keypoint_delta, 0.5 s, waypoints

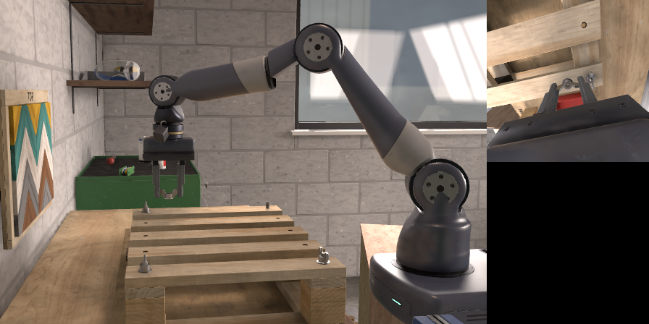R -166 223 1223, -1 100 1, -97 -1 -23, 40. Base. Camera 403, 0 13 99, 100 -1 0

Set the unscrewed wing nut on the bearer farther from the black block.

R455537456488499498510499502 B501501501
